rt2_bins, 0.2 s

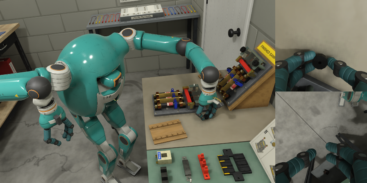R 330 -405 173, 0 0 -100, -5 100 0, 17, tips 0 -17 145, 12 16 146, -12 16 147. L 618 155 17, -1 0 -100, -32 -95 0, 19, tips 0 18 144, 12 -18 146, -12 -17 146. Base. Camera 964 -596 772, -59 56 -59, 74 66 -11

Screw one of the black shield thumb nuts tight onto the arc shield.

0 128 128 128 128 128 128 222 128 128 128 128 128 128 128 128 128 127 128 140 128 128 129 247 128 128 128 128 128 128 128 128 128 128 128 128
